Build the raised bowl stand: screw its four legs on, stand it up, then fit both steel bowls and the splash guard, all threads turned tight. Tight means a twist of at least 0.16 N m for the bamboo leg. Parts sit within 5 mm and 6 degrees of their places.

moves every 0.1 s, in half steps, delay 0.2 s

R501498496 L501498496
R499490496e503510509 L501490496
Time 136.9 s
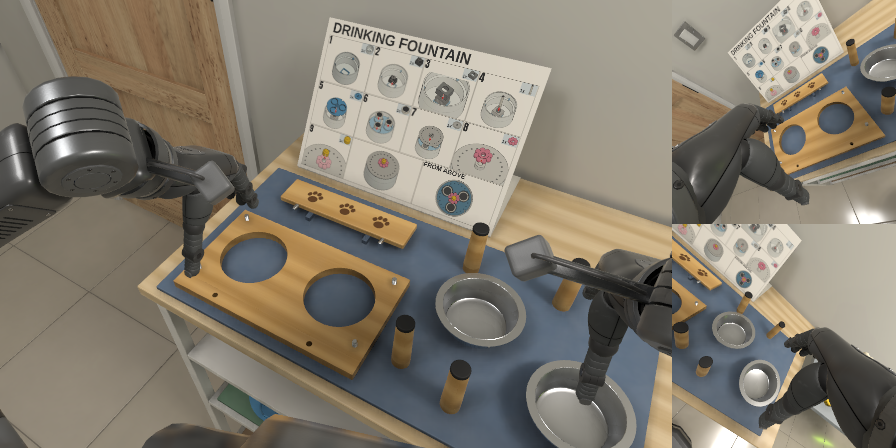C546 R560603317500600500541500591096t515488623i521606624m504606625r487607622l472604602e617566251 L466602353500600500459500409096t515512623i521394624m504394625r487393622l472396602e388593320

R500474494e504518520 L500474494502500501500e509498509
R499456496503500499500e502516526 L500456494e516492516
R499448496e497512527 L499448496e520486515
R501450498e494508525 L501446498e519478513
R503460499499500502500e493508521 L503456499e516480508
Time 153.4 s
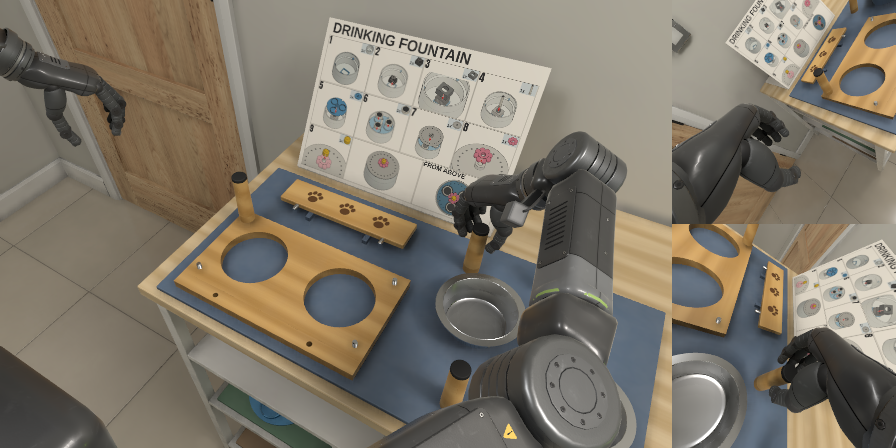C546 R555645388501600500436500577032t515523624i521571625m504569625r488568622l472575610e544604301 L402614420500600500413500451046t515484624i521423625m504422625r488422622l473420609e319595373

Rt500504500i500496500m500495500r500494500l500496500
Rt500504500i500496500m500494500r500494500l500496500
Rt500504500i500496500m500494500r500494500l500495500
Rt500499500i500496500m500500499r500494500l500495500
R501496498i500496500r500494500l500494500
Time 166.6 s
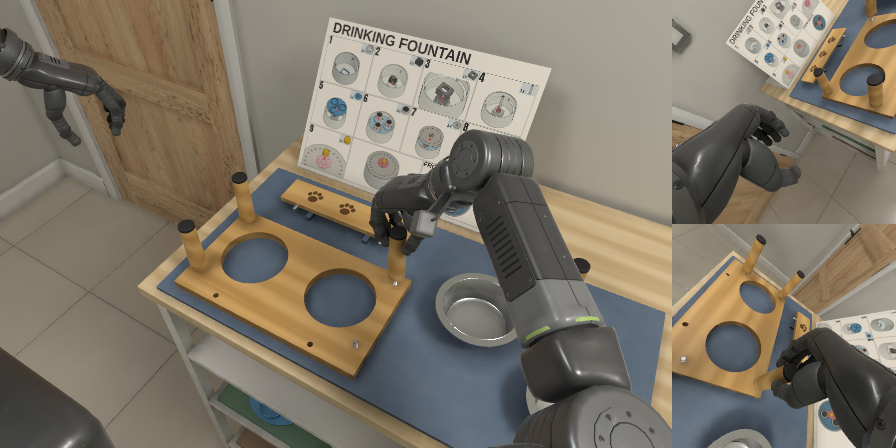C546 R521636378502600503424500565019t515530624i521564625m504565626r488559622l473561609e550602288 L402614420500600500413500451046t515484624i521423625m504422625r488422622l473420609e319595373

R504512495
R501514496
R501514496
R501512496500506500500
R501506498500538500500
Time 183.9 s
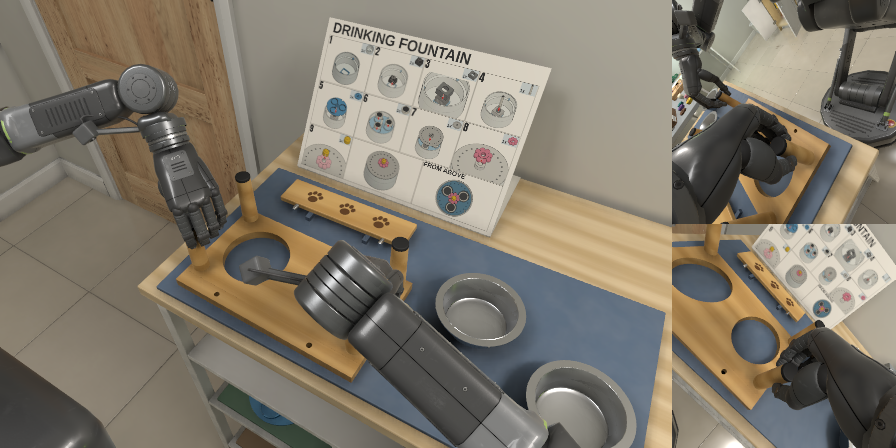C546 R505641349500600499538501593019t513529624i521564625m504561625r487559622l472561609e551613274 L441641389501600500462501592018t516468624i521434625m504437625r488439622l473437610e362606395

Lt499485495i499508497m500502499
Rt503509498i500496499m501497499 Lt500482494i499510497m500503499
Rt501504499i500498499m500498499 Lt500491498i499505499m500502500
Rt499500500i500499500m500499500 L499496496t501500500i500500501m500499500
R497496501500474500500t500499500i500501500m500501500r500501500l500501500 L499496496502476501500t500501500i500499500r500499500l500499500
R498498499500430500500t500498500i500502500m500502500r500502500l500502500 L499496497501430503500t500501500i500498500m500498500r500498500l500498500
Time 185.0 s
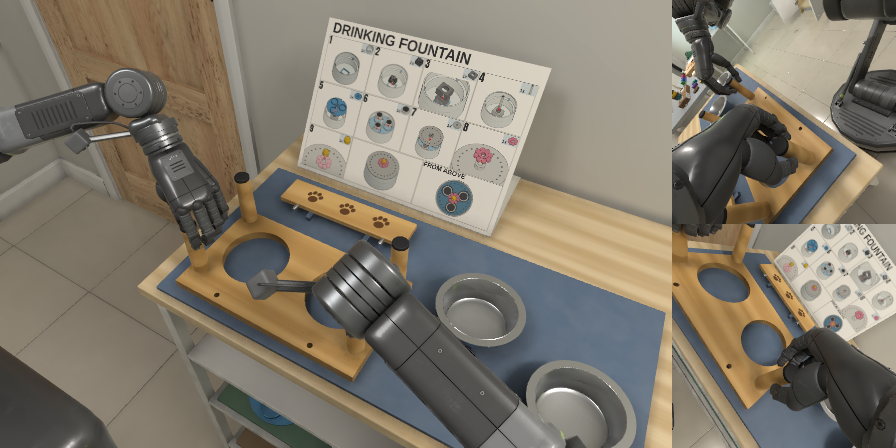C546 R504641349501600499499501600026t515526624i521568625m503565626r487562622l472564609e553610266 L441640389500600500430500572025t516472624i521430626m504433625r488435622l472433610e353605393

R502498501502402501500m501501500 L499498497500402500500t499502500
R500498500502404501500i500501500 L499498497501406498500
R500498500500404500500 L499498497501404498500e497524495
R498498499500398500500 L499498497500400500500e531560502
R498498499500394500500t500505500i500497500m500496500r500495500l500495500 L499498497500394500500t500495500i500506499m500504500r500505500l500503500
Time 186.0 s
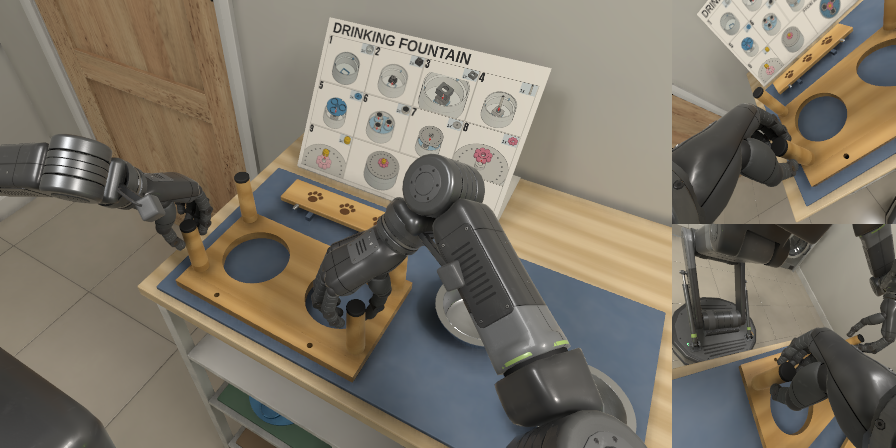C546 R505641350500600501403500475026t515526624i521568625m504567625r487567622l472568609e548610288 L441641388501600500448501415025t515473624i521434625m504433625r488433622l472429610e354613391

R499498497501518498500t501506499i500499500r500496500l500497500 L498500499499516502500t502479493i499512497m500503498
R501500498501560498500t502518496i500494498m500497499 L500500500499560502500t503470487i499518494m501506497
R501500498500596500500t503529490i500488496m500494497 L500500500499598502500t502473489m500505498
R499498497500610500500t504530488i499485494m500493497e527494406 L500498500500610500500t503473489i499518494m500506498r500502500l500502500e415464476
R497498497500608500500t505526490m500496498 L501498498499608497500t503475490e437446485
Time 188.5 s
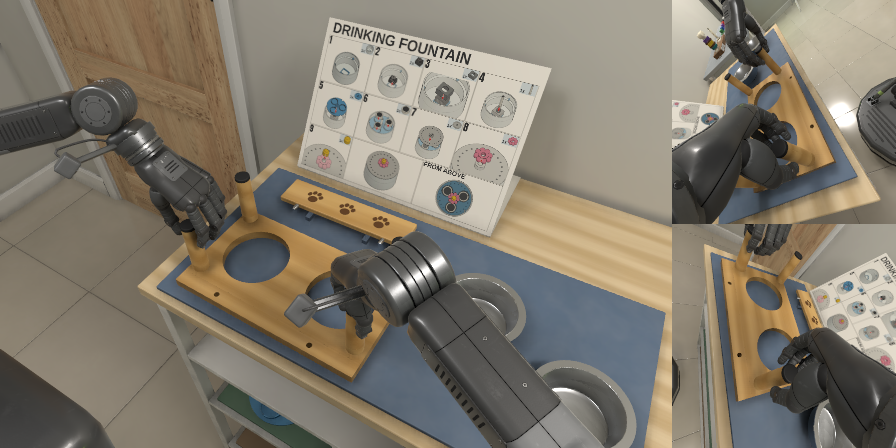C546 R505641349501600499458501591033t514523624i521571625m504570625r487569622l472572609e554607262 L441640389500600500407500536034t515478624i522429626m504430625r488429622l473428610e344604390

R500498500502402501500 L499498497501404498500e510536495
R498498499500398500500 L499498497500398500500e539564504
R498498499500392500500t500504500i500496500m500496500r500495500l501494500 L500498500500390500500t500494500i500506500m500504500r500505500l500505500
R500498500500388500500 L500498500500386500500
R500498500500408500500t500504500i500496500m500496500r500495500l500495500e474494578 L501496498502408501500t500494500i500506500m500504501r500505500l501505500
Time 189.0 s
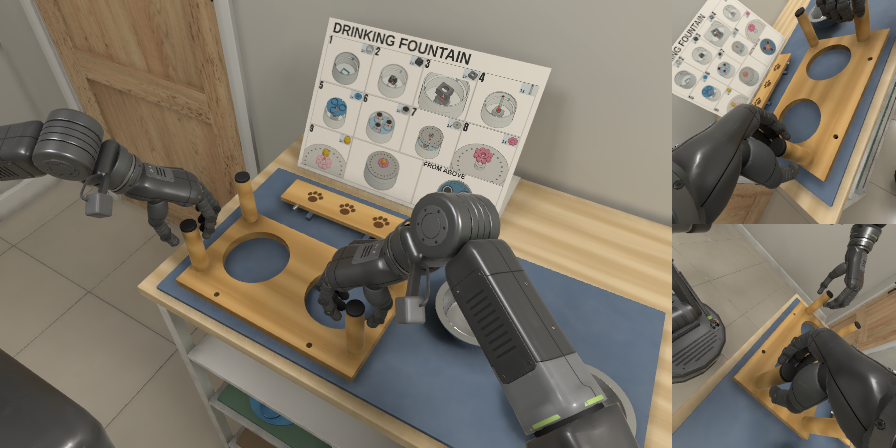C546 R505641349500600500404500527034t515522624i521571625m504571625r487572622l472574609e552609275 L441641388500600500412500453034t515478625i521429626m504429625r488428622l472426610e342609387

R498500499500452500500t500503500i500496500m500496500r500496500l500496500 L499498497502452501500t500495500i500502500m500504501r500505500l501504500
R499500496501486498500t500503500i500496500m500496500r500497500 Lt500497499i500503499m500500499r500506500l500506500
Rt500503500i500501500 L497500497499498502500t501487496i500508497m500502498
R499498497501526498500t501504499i500498499m501500500r500497500l500497500 L499500497499524502500t502479493i499514496m500503498
R500500500500570500500t502516495i500491497m501497498r500496500l500497500 L500500500499570502500t502479492i499515495m500504498
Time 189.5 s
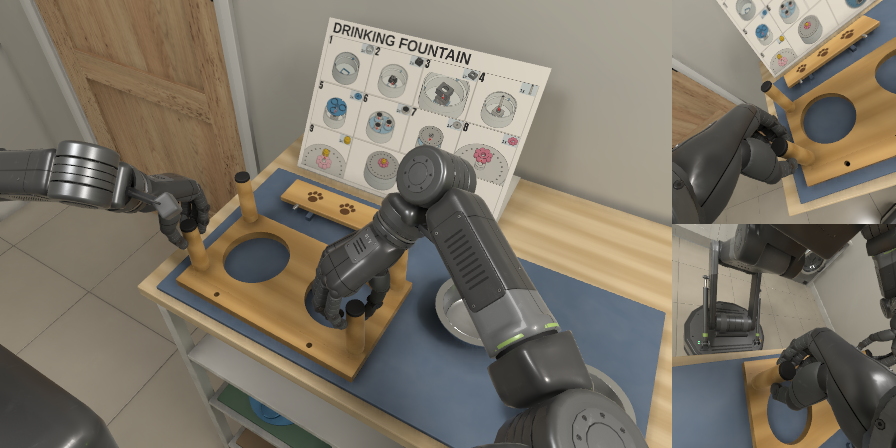C546 R505641350499600500406500466023t515527624i521566625m504564625r487564622l473566609e548609290 L441641388501600501455501411022t515471625i521434626m504435625r488437622l473434610e357615391

R499498497500600500500t503527490i499485495m500494497l500497500 L500498500500600500500t503476490i499517494m500505498
R499498496500608500500t505530488i499483495m500493497e527492408 L500498500501608498500t503475490i499518494
R499498497500604500500i499482494r500499500 L500498500499604497500i499519494m501505499r500501500l500501500e448468485
R498498499502602501500m500496499r500498500l500499500 L502498501499600497500t503476491i500518494
R496498499502598501500t506524491i499484495m500497500 L503498499501598498500t503478492i500517495
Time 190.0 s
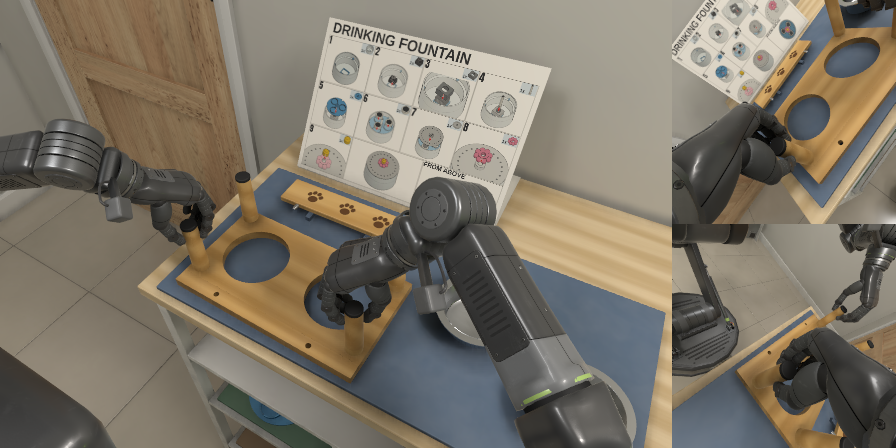C546 R505641349501600500403501525016t513531623i521565625m504560623r487560622l472562609e552609276 L440641388500600500413500451018t515468623i521434625m503436624r488439622l472437610e343611387

R496498499502598501500t506521493i498487496m500499500r500499500 L503498499501598498500t503480493i500514496m500504499
R496498501500598500500t506517495i499489497 L503498497498600499500t503483494i499512496m500503499
R496498501500598500500t506512497i499492498m500501501e497512503 L503498497500600500500t502485495i499510497m500502499
R495498503501600498500t506509498i499494499m500502501 L503498497500602500500t502487496i499509497m500501499
R495498503501602498500t507507498i499495499m500503501 L502498494500604500500e588502527
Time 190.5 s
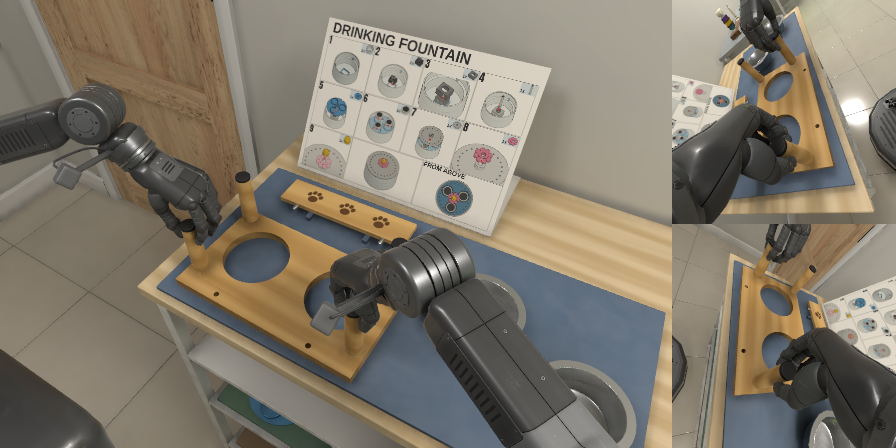C546 R505641349500600499458501591016t512531623i521564625m504559623r487558622l472561609e554605261 L441641389500600500407500536018t515469624i521435625m504437624r488440622l472438610e345609389

R495498503501610498500t507506499i499496499 L502498494499612502500t501485496i500510497
R496498501503604499500t507506499i500497499 L502498494499606502500t501482494i500511497e596490523
R497496501503568499500t506511498i500496499m500499500 L502498494499568502500t501479493i499511497m500501500
Rt503513497m500498499 Lt500479493m500502500
Rt500514496i500495499m501496499 Li499513496m500503500r500501500
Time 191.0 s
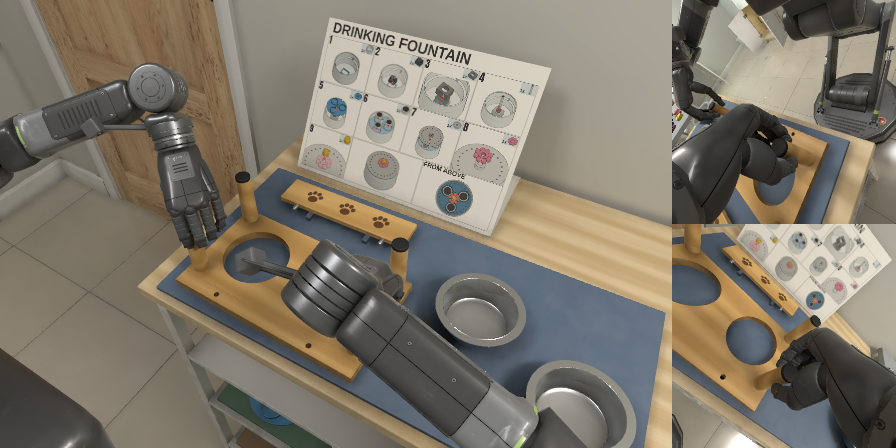C546 R504641349500600499547501589020t515528624i521563625m504563625r487558622l472561609e551612276 L441641389500600499472501596019t516470624i522436625m504437623r488440622l472438610e366609395

Rt498509497i500496499m501495498 L497498497502502501500t500482494
Rt498505498i500497499 L499498497t500483495
Rm500495498 Lt500484496i499512497
Rt497505498i500498499 Lt500486496i499511497m501502499
Rt497507498i500497499 Lt499487496i499510497
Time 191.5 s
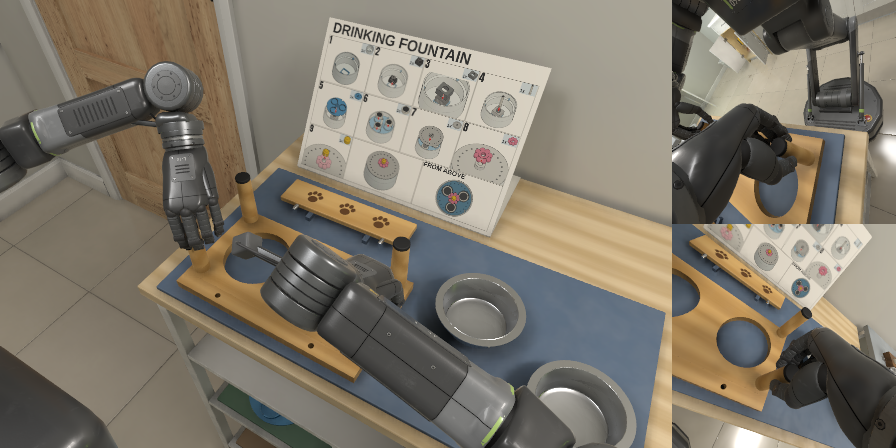C546 R505641349500600500556500583018t518530624i521563625m504564625r487558622l472561609e550613280 L441641388500600499484501599018t516469624i521435626m504437624r488441622l472438610e369609396

Rt497509498i500496499 Lt499490497i500508498m500501499
R499496497t498511497i499495499m501494498 Lt499492498i500507498
Lt499493498
Rt497511497m501493498r500499500l500499500
Rt497510498i500495499 Lt499492498
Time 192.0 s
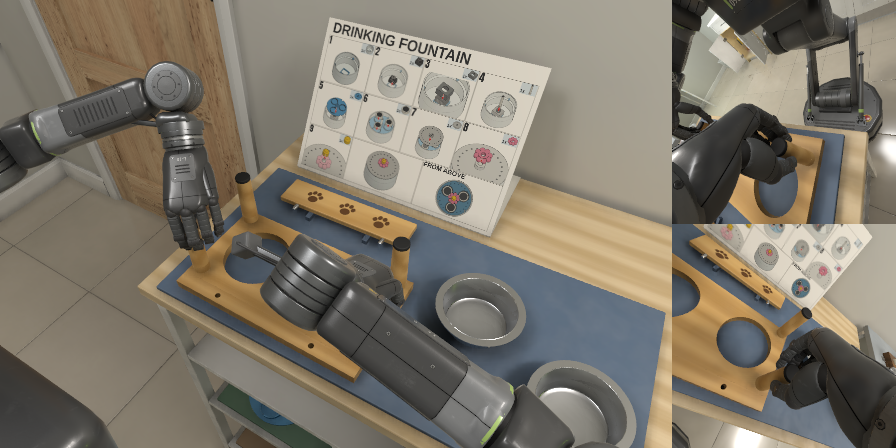C546 R505641349500600500556500583018t517530624i521562625m504564625r487558622l472561609e550613281 L441641388500600499484501599019t515470624i522435626m504437624r488441622l472438610e369609396

Rt497509498i500496499 Lt500491498i499508498
Rt499504499i500498500m500497499 Lt500496499i500504499m500501500
R499496497t501500500i499500500m500500499r500501500l500501500 Lt500501500i500499500m500499500
R499496497500472500500t500499500i500501500m500501500r500502500l500502500 L498496499500470500500r500499500l500499500
R501496498500426500500t500499500i500502500m500502500r500503500l500503500 L498498499500426500500t500502500i500498500m500498500r500498500l500498500
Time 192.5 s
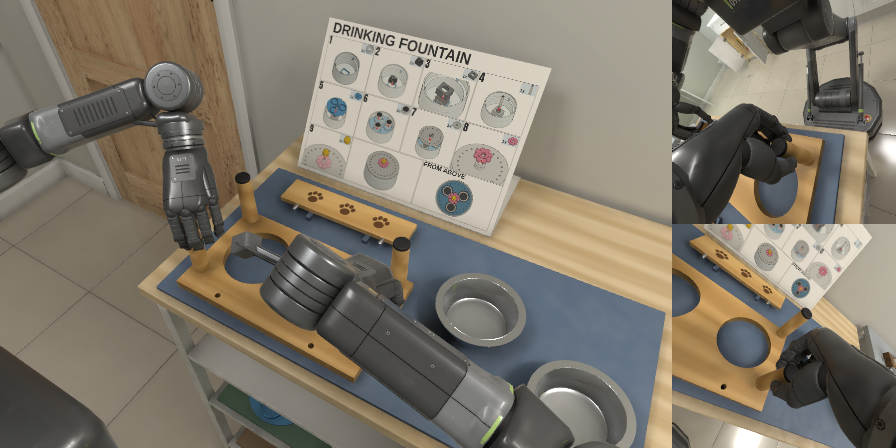C546 R505641349500600500556500583018t516530624i521562625m504564626r487558622l472560609e550613281 L441641388500600499484501599019t515470624i521435626m504437624r488441622l472438610e369608396

R501498496500398500500t500498500i500503500m500502500r500503500l500503500 L496498499500398500500t500502500i500498500m500497500r500497500l500497500
R501496496502394501500t500497500i500504500m500503500r500504500l500504500e518460415 L496498499500394500500t500503500i500497500m500496500r500496500l500496500
R501498498501398503500t499494500i500506500m500505500r500509500l500510500 L498496499500398500500t500505500i500495500m500495501r500491500l501491500
R502496501501400503500t498495500r500509500 L500498500500400500500i499497500r500490500l500491500
R502498501501400503500t498497500r500508500 L500498500501402498500t500503500r500493500
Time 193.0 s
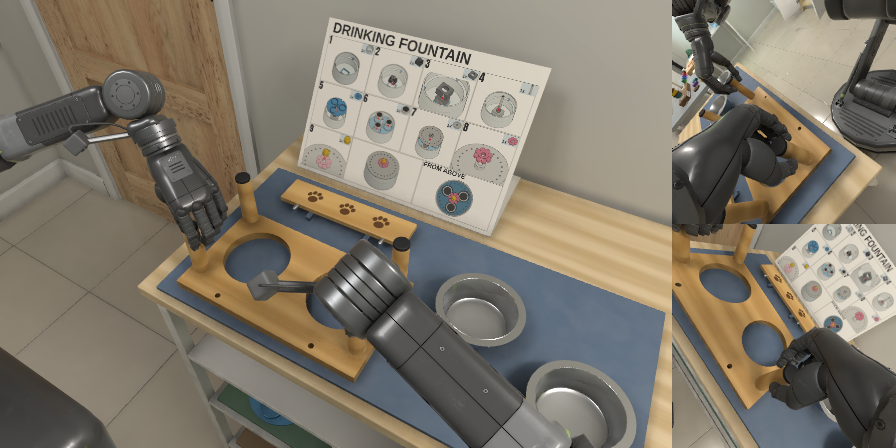C546 R504641349501600499499501600025t517527624i521566625m504567626r487562622l472564609e554608265 L441641388500600500429500571026t515473624i522431626m504433624r488438622l472435610e354609392

R502496501502402501500r500504500 L499498497501402498500e451480482
R500496500502402501500i500501500l500501500 L497498497500404500500e477496488
R501498498502398501500 L499498496500400500500e504532493
R499500497499394502500 L499500497500394500500e538566500
R498500499500390500500t500506500i500495500m500494500r500495500l500495500 L500498500500388500500t500494500i500507499m500505500r500505500l500505500
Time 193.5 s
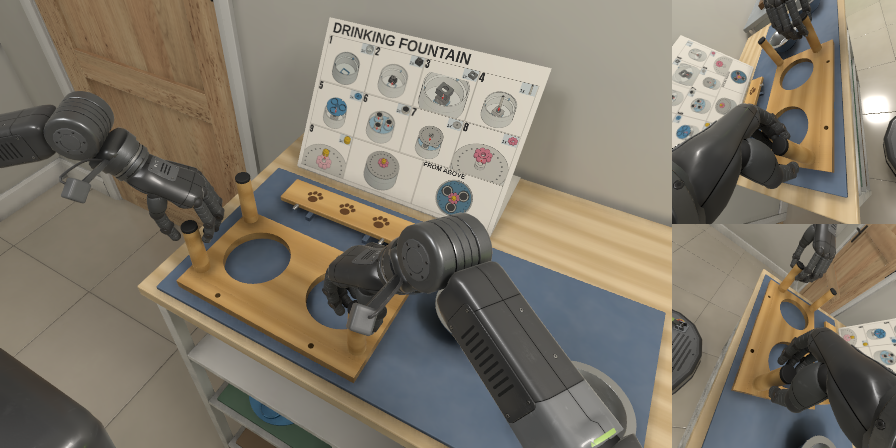C546 R505640349501600500422501562034t515522624i521571625m504571626r487572622l472573609e554606267 L441640388500600500400500491033t515477624i521428626m504429625r488428622l472426610e340606387

R500498500500384500500 L500498500500384500500
R500496500500404500500t500505500i500494500m500494500r500495500l500495500 L501496498503404499500t500494500i500506500m500505500r500505500l501505500
R499498497500448500500i500499499m500499499r500493500l500494500 L499498497502446501500t500498500i500501500m501500500r500506500l501506500
R499500497501484498500t501512496i500495498m500498498 Lt502487496i500506498m501502499
Rt502522493i500490497m500495498 Lt503475491i500512496m500505498
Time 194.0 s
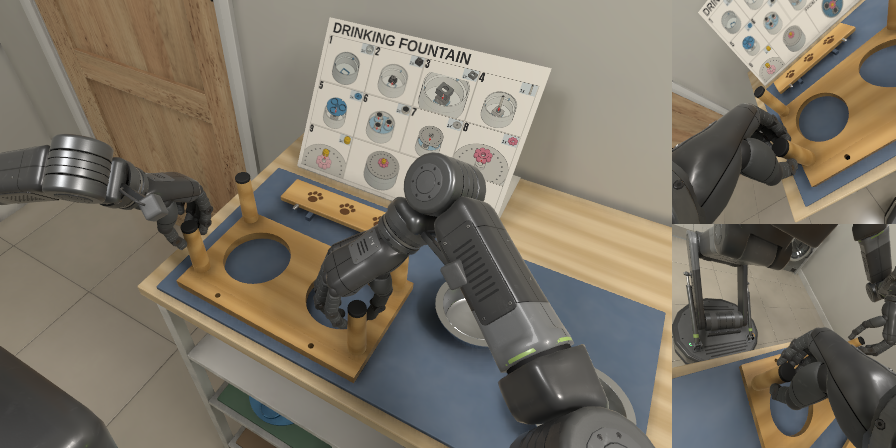C546 R505640349499600500404500473025t515526625i521566626m504566626r487567622l472568609e549608288 L441641388502600500448501414023t515472624i521434625m504434625r488433622l472431610e356618390

R499500497500522500500i500490497e508494482 L499500497499520502500t504470488i499516495m500507497
R499498497500566500500t502520494i499487497m500496499r500499500l500499500 L500500500499564502500i499518494
R499498497501600498500t503520493i499485496m500496499r500498500l500498500 L500498500500600500500t504473489i499520493m500506498r500502500l500502500
R499498497501612498500l500498500 L501498498500614500500t504475490i500519494
R498498499500610500500t504521493r500498500l500498500 L501498498498612499500t504478492i499518495m500505499r500502500e441448489
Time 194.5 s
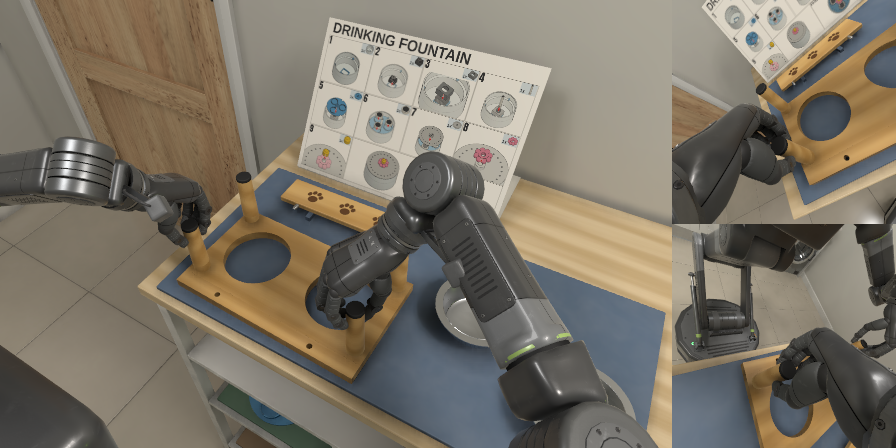C546 R505641349500600500401500486018t514531624i521566625m504561624r487561622l472563609e550608285 L441641388500600500439500421017t514468623i521434625m504437624r488438622l473436610e353617389

R498500499502604501500 L501498498499604497500t504481493i499514496m501504499e468446500
R496500499502600501500t504519494i499489497m500499500 L501498498499600497500t504483494i499512496m501503499
R496500499502598501500t504516495i499491497 L501498496499598497500t503486496i499511497m501502500
R496500499500596500500t504513496i499492498m500501500 L503498497498598499500t503489497i499509498m500501500
R496500499500598500500t504510497i499494498 L501498496500600500500i499510497
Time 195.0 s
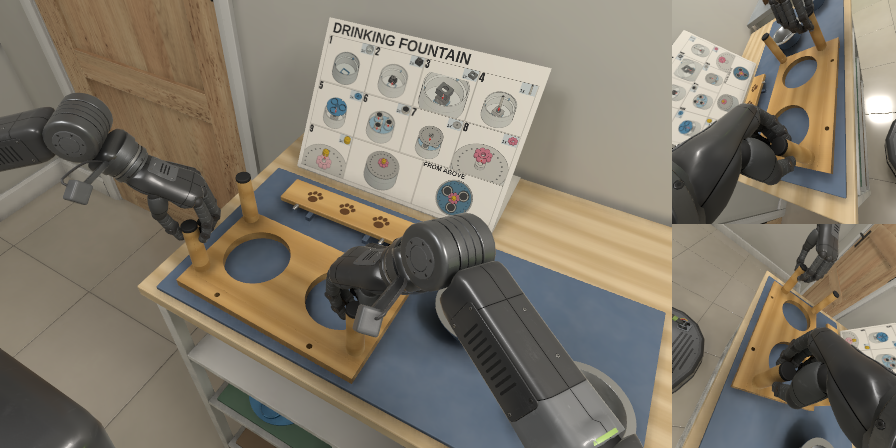C546 R505641349501600500432501573017t513530624i522564625m504560624r487559622l472561609e554606264 L441641389500600500400500504017t514468623i521434625m504438624r488440622l473438610e341607387

R496500501501600498500t505509498i499495499 L501498496500602500500t502489497i500509497
R496498501501604498500t505510497i499494498 L499498496500604500500i500508498
R496498501501610498500t506515496i499492498m500499500 L499498496500610500500t501488497i500509498e597498524
R497498501501602498500t503510498i500495499 L499498496500602500500t500492498i500506499
R497496501501564498500t500502500i500499500m500499500 L499496496500564500500t500498500i500502500m501500500
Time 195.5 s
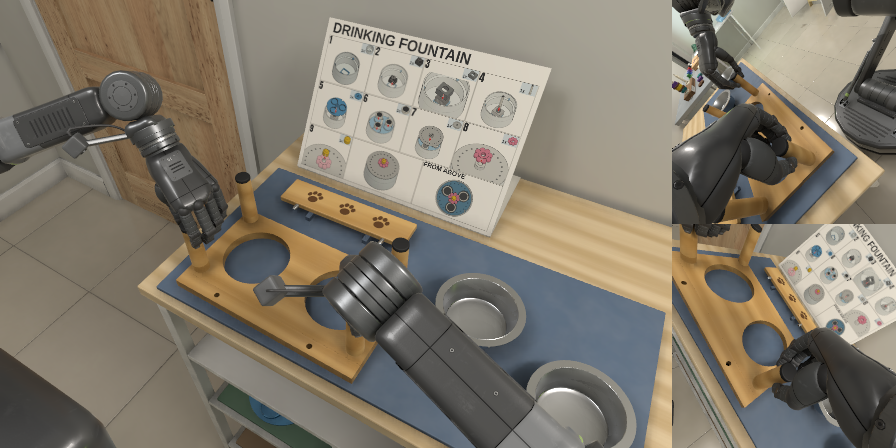C546 R505641349500600499513501599019t513529624i521564625m504562624r487559622l472561609e554607266 L441641389500600499440501580019t516470624i521435625m504438625r488440622l473438610e357610393

R497496501499510497500t499499500i500501500m500500499r500501500l500501500 L497496497501510503500t500501500i500499500m500499500r500499500l500499500
R498496499498448499500t500499500i500502500m500501500r500502500l500502500 L497498497501450503500i500499499m500498500r500498500l500498500
R501498498498406499500t501498500i500503500m500502500r500503500l500503500 L497498497501408503500t500501499i500498499m499497500r500497500l500497500
R501498496500392500500t500498500i500503500m500503500r500503500l500503500 L496498499502392501500t500502500i500497500m500497500r500497500l500497500e404496478
R501496498502394501500t501496500i500505500m500507500r500508500l500508500e511468436 L496498499500394500500t500505500i500495500m500494500r500492500l500492500
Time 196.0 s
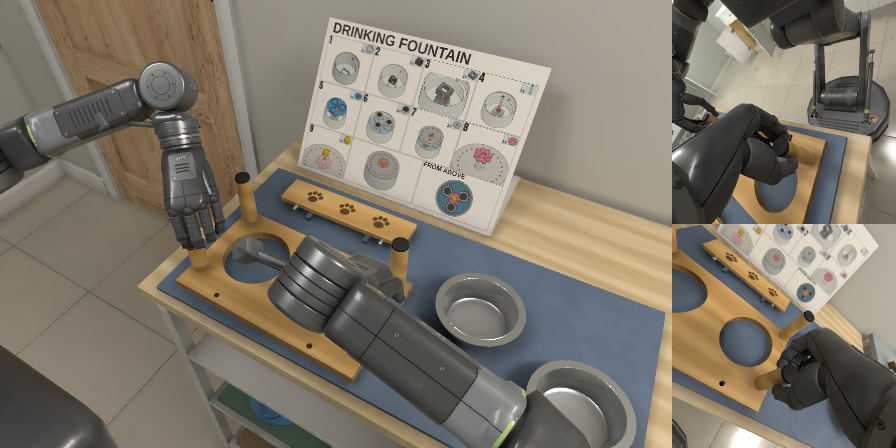C546 R505641349500600499543501590023t512526624i521565625m504563624r487559622l472562609e552609275 L442640388500600499468501595022t516472624i521434626m504437625r488439622l473437610e366610395

R502498501502398501500r500509500l500510500 L496498499500398500500t500505500i500497500m500494500r500491500l500491500
R504498501502400501500t502498500r500508500 L496498499500400500500m500496501
R502498501502402501500m500502501 L498500499501404498500t500501500m500498501
R500496500502402501500 L499498497501404498500
R498498499500402500500 L499498496500402500500e492520491
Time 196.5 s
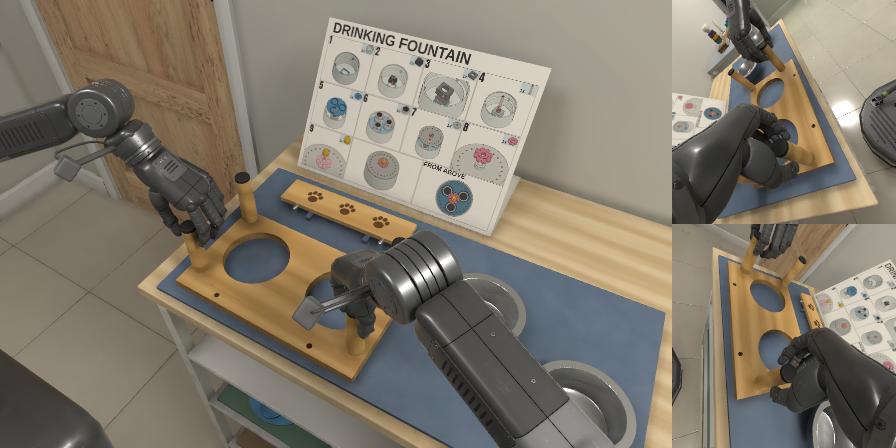C546 R505641349501600499454501589033t514523624i521570625m504570625r487570622l472573609e555604262 L441640388499600500405500531033t515478624i521429625m504430625r488429622l473427610e344608389

R500498500500396500500l501500500 L499498497500396500500e522546499
R500498500500390500500t500504500i500498500m500497500r500497500l501497500 L498498499500390500500t500497500i500502500m500503500r500503500l500501500
R500498500500388500500t500506500i500496500m500495500r500494500l500494500 L498498499500386500500t500495500i500504500m500505500r500505500l500507500
R498498499500392500500i500496500m500495500l500495500e473498594 L501498498502392501500i500504500m500505500r500505500l500503500
R498500499500428500500t500504500i500496500m500495500r500495500l500495500 L501498498502428501500t500496500i500504500m500505500r500505500l500504499
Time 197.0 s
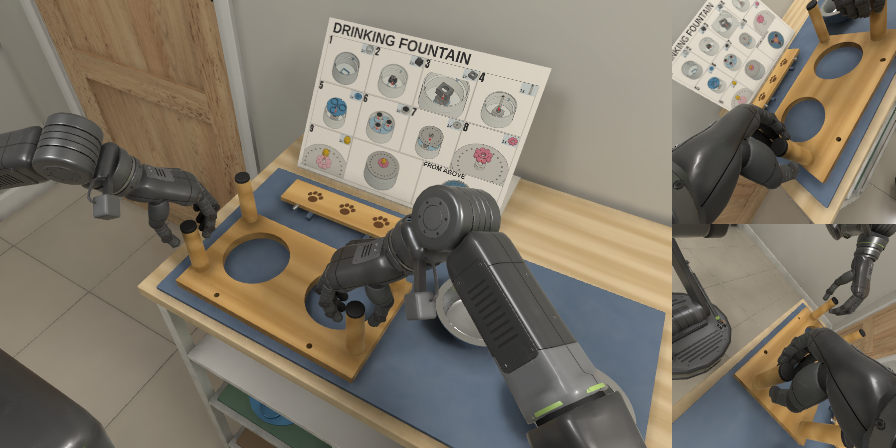C546 R505640349501600500402501518032t515523624i521570625m504570625r487571622l473573609e552607277 L441641388500600500417500445033t515477624i521429625m504430625r488429622l473426610e345613387

Rt500503500i500496500 Lt499496500i500504500r500504500l500504499
Rt501505498i500498499m500499499r500496500l500496500 L497498497499494502500t499501500i500499500m500501500r500504500l500505500
R499498496500508500500t502517494i500491497m501497498 L497500497499508502500t500491498i500503499m500502499r500504500l500505500
R501500498500546500500t503528489i500486495m501494497 L498500499499546502500t502480494i499510497m500504498
R499500497500588500500t504528489i499484495m500494498 L500500500500588500500t502480493i499511497m500505498
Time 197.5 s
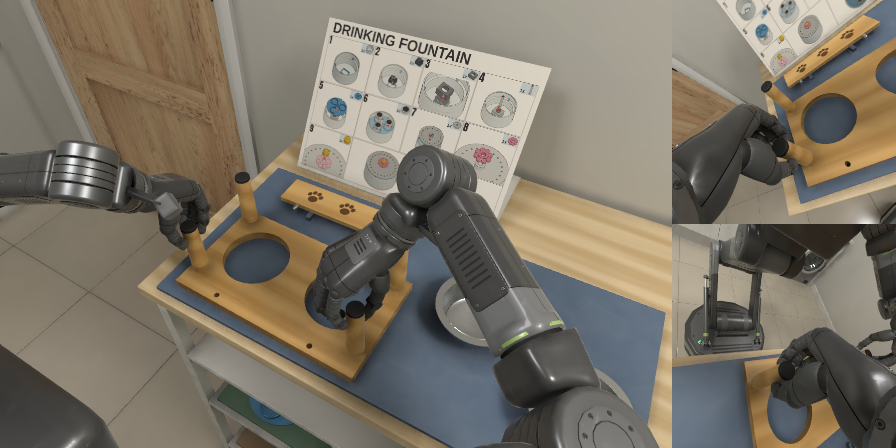C546 R505640349500600500406500467021t515529624i521566625m504564625r487563622l472565609e549607290 L441640388501600500456501410022t515472624i521434625m504436625r488437622l472434609e358618391

R499498497501608498500t505527489i499483494m500495498e527494408 L500498500500608500500t502481493i500511497
R497498497500608500500i499482494m500495498r500499500l500498500 L500498500501610498500t502479492i500513496m501505498e432462482
R496498499500606500500t505524491i499483495m500496499 L500498500499606497500t502477491i500516495m501508497r500501500l500502500
R496498499502604501500t505522492i498485496m500497500 L501498498499604497500t502478492r500502500
R496498499502600501500t506520493i498488497m500499500 L503496499499600497500t501479493i499514496m501507498
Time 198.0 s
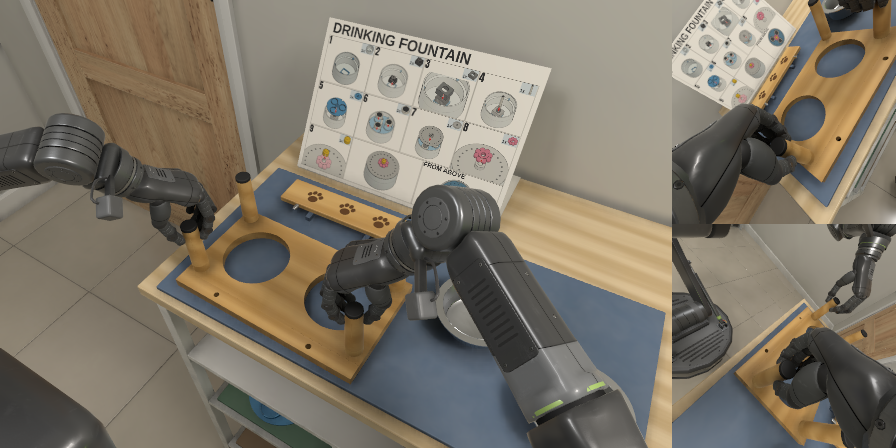C546 R505641349501600500407501536016t513533623i522566625m504560623r487561622l472563609e553606272 L441641388499600500408499461018t516468623i521434625m503437625r488440622l472437609e342612387

R496498501502598501500t506516495i499491498m501500500 L503496497501598498500t501481493i499513496m501506498
R496500501501598498500t506512497i499493498m501501500 L501498496500600500500t501482494i499511497m501505498
R495500503501600498500t506510497i499495498m500502500 L501498496500602500500t501485496i499509498m500504499
R495498503500602500500t506507499i499496499 L501498496500604500500t501488496i499508498m500503499
R497498503500608500500t506509498 L501498496500608500500t500489497i499507498e592490527
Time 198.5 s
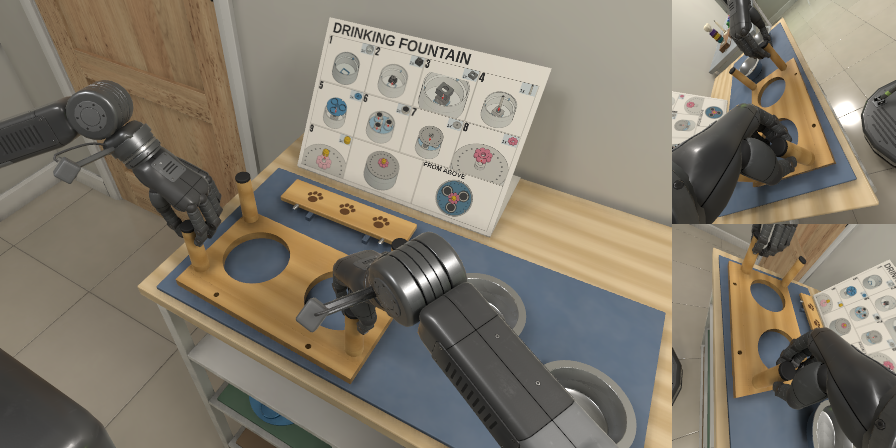C546 R505641348500600499470501595017t513531624i522565625m504560624r487560622l472562609e555603261 L441641389500600500412500547018t515469624i522435625m504438625r488441622l472439609e348611389

R497498503501610498500t506515496i500494499m500499500 L501498496499612502500t500491497i499505498m500502499
R497498503503578497500t506519494i500493498m500498500 L499496496499580502500
R497498501501536496500t506517495 L499496496499536502500t499489497i500506498
Ri499491497m500496499r500498500l500499500 Lt498485496i500507498
L499498496502502501500t499482495i500509498m501503499
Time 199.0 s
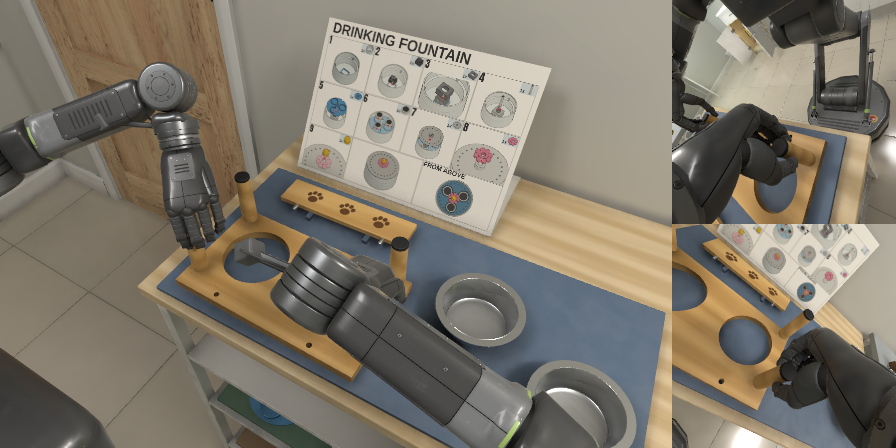C546 R505641349499600500553500585018t514530624i521565625m504562624r487560622l472562609e552608278 L441641389500600499480501598019t517471624i521435625m504439625r488441622l472439609e369610395

Rt505514496 L499498496
R496496501500498500500t504512497i500492498m501497499 Lt499486496i499508498m500503499
Rt502505499i500496500m500499500 L499496496t499494498i499503499m500501499
R496496501500496500500t500499500i500501500m500501500r500501500l500501500 L499496496501498503500t500501500i500499500m499500500
R496496501500462500500m500501500r500502500l500502500 L499496496501464503500t500501500i500499500m500499500r500499500l500499500
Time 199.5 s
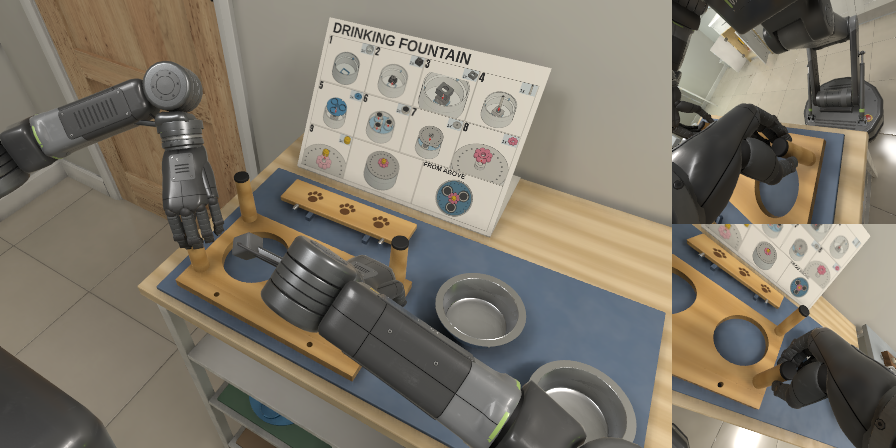C546 R505641349500600500557500582018t515531624i520566625m504561625r487559622l472561609e551609280 L441641389501600499483501599018t516470624i521435625m504439625r488441622l472439609e369610395

R496498501498418499500t500499500i500502500m500502500r500503500l500503500 L497498497502418501500t500501500i500498500m500498500r500497500l500497500e426500488
R499498497500394500500t500498500i500503500m500502500r500503500l500503500 L494498498500394500500t500501500i500497500m500497500r500496500l500496500
R499496497500392500500t500495500i500505500m500505500r500505500l500505500 L494498498500394500500t500503500i500495500m500494500r500494500l500494500
R500496500502398501500t500494500m500507500r500509500l500510500e508476452 L496498499500398500500t500505500m500493501r500491500l500490500
R501498503502400501500i500501500m501506499r500509500 L498500499500400500500t499504500r500491500
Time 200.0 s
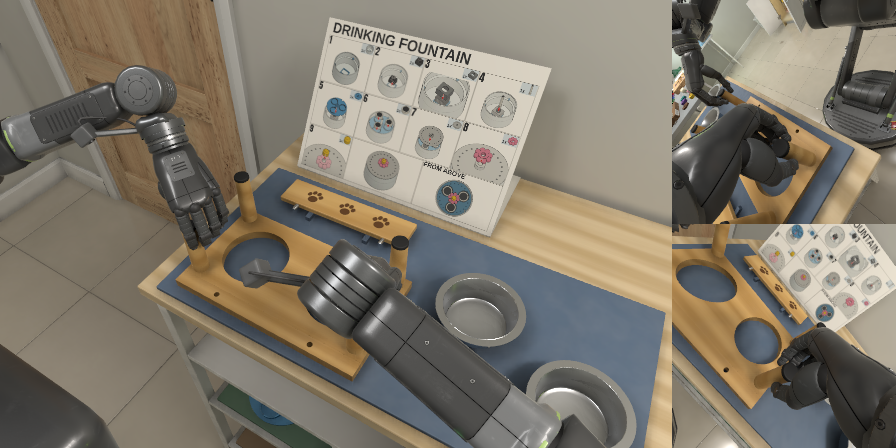C546 R504641349500600499514501599024t515528624i520569626m503565625r487561622l472564609e554606268 L441640389500600500440500580024t516474624i521433625m504437625r488439622l472437609e358610393

R501498503502402501500m501503500 L498498499500402500500t499502500m500497500
R499498502499402502500 L497498497500404500500
R500498500499400502500i501500500m500499500 L497498497501402498500m500499500e482514485
R500498500502396501500m500499500 L499500497500398500500e511554491
R498498499502390501500t501501500i500499500r500498500l500498500 L501498498500390500500t500498500i500501500m500501500r500502500l500501500e548566501
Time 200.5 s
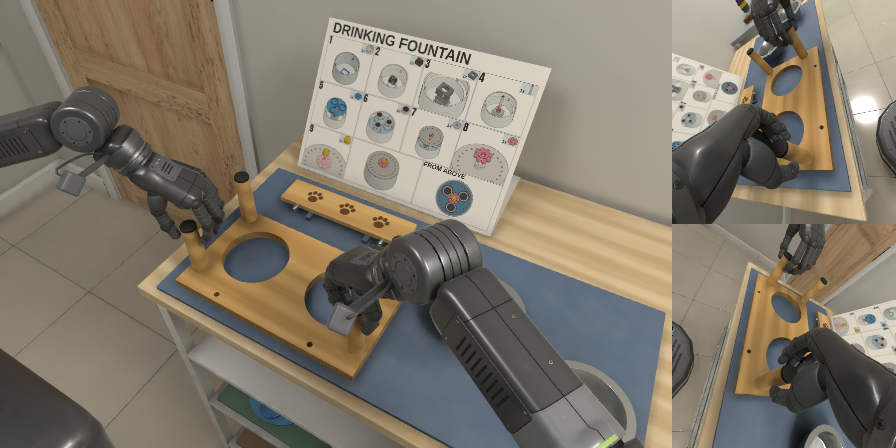C546 R505640349501600500431501573034t514523624i520571625m504572625r487572622l472573609e555603264 L441640388500600500400500504034t515478624i521429625m504430625r488428622l472427609e341608387

R497498501500384500500t501505500i500495500m500496500r500495500l500494500 L500498500500382500500t500494500i500505500m500505500r500505500l500505500
R497498501500384500500m500496500r500494500 L500496500502384501500r500505500
R500500500500416500500t500504500i500495500m500496500r500494500l500495500 L498498499502416501500t500495500i500505500m500505500r500506500l500505500
R499500497500462500500t500499500i500495500m500496500l500497500 L499498497502462501500t500496500i500504500m500504500l500504500
Rm500496500 L497500497499490502500t500494498i500503499m500502499r500505500l500505500
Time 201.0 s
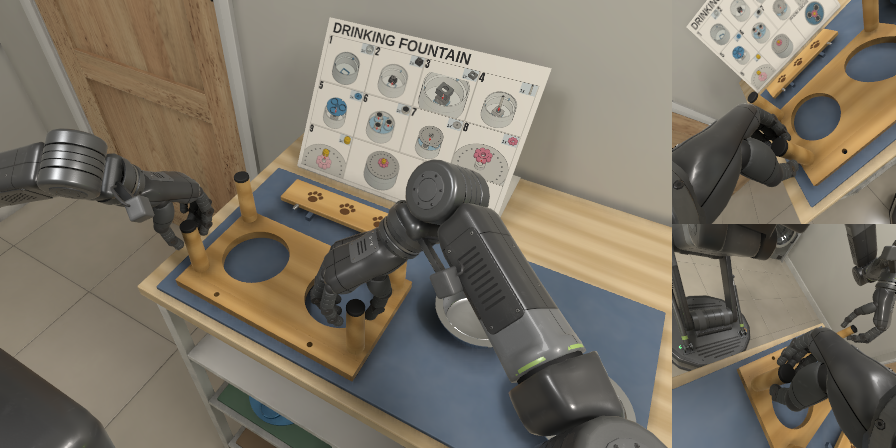C546 R504640350500600501401500483028t515525624i521567625m504568625r487567622l472569609e550606286 L441641388501600500441500419026t515473624i521433625m504433625r488432622l472431609e354620388

R497498497t500509498i500496499m500499500r500497500l501497500 L499498496499500502500t502482494i499509497m500504498
R500500500501534498500t502523493i499491496m500497498 L501500498499534502500t503473489i499516494m501506497
R500500500499578497500t503533488i499485494m500494497e524496434 L500500500499578502500i499517494
R499498496500606500500t504531488i499484494l500499500 L498498499500606500500t503479493i499515496r500501500l500501500
R497498497500614500500i499481494m500496499r500499500l500498500 L499498497501614498500t502481494i499514496m500505499
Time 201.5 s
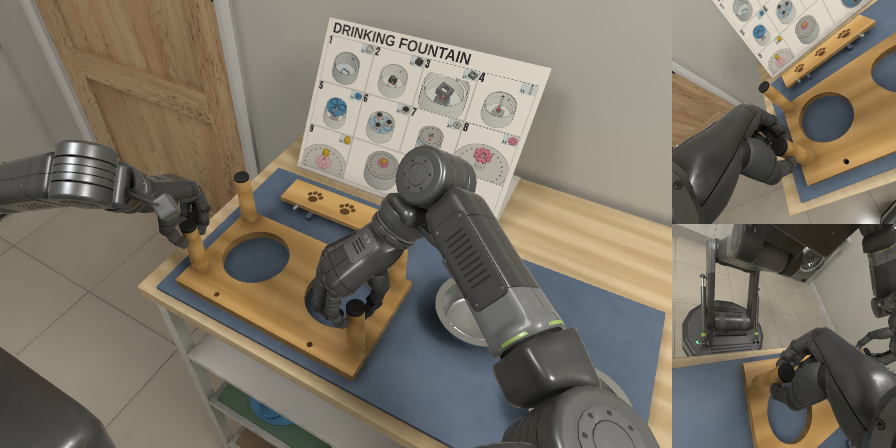C546 R505641350500600501403500474021t515528624i521563625m504564624r487562622l473564609e549606288 L441641388500600500448500415018t515468623i521434625m504437624r488439622l472437609e357621389

R496498499500610500500i499481493m500496499r500498500 L501498498499610497500t503479492i499515495m500506498r500501500e454466491
R496498499502606501500t506526490i499482494m500497499 L503498499499606497500i500516495
R496498499502602501500t506521493i499487496m500499500 L503498499499602497500t503482494i500513496m501505498
R496498499502598501500t506517495i500490497 L503498497501598498500t503483495i500512497m501503499
R496498501500596500500t506514496i500492497m500501500 L503498497500596500500t502484495i499511497
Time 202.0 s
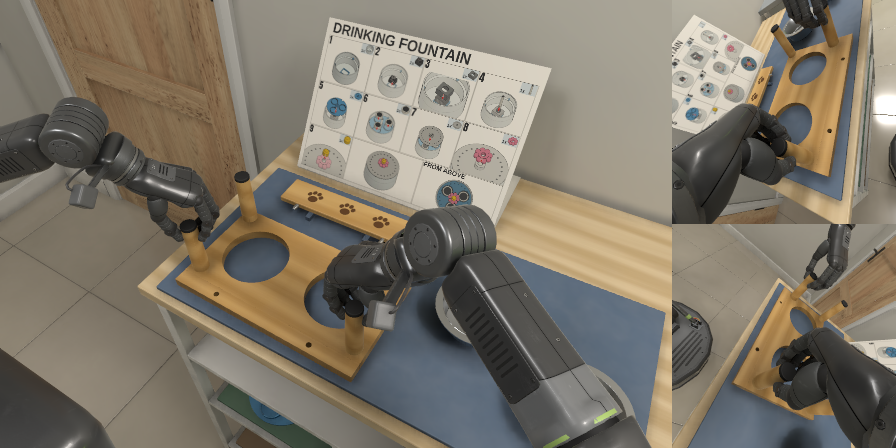C546 R505641349501600499423501564017t512530624i521564625m504560623r487560622l473562609e555604266 L440641389500600500400500493018t515469623i521435625m504437624r488440622l472438609e342613386

R496498501500598500500t506511497i500493498m500501500 L504498495500598500500t502485495i499510497
R494498500501600498500t507510498 L502498494500602500500t502486496i499509498m500502500e578500526
R494498500503604499500t507512497i499491498 L502498494500606500500t501486496i499508498m500501500
R496498501503612499500t507516495i499489497m500499500 L502498494499612502500t501485496e599488527
R496496501503592499500t504509498i500495499 L502498494499592502500t500492498i500504499e580482520
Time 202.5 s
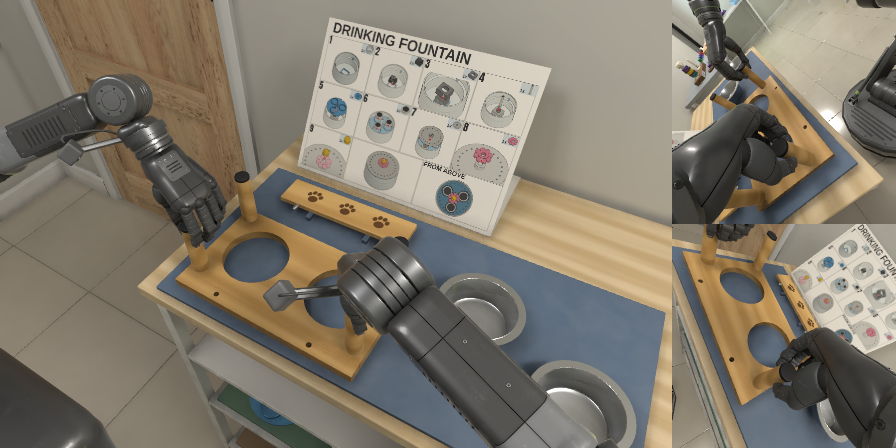C546 R505641349500600499500501600019t512529624i521564625m504562624r487559622l473562609e555604265 L441641389500600500430500571019t516470624i521436625m504438624r488440622l472438609e355614391

R495496503501548498500t499500500i501500500m500500499 L502496494499550502500t499500500i501500500m500500499
R495496503501490498500t500499500i500501500m500501500r500501500l500501500 L499496496500492500500t499500500i500499500m500499500r500499500l500499500
R496496499500432500500t501499500i500502500m500502500r500502500l500502500 L497498495502434501500t498501499i500498499m500497500r500498500l500498500
R499496497500400500500t501499500i500503500m500502500r500503500l500503500 L495498496501400503500t499501500i500497500r500497500l500497500
R501496498500394500500t500498500i500504500m500503500r500504500l500504500e515472417 L497498497499392502500t500501499i500497500m500496500r500496500l500496500e406494479
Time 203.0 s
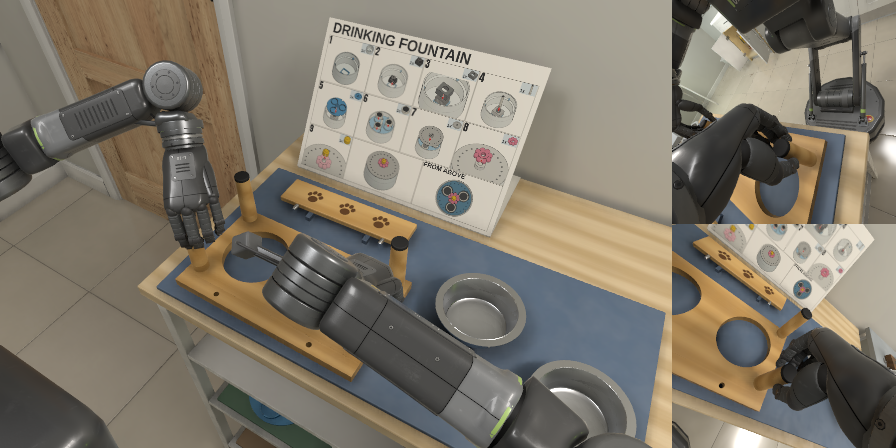C546 R504641350500600500551500586022t511527624i522564625m504563624r487560622l473562609e552607279 L442640389501600499477501597022t517473625i521435626m504438624r488440622l472437609e369612395

R501498498502398501500t501495500i500505500m500506501r500509500l500509500 L496498499500398500500t500504500i500496500m500494501r500491500l500491500
R502498501502402501500t502496500r500509500l500509500 L496500499500402500500t500504500r500491500
R502498501502404501500m500504501r500507500 L498500499500406500500t500503500m500496500r500494500
R502496501501404503500 L498498499500406500500t500501500i500499500m500498500
R500498500499402502500t501500500 L499498497500402500500e473506485
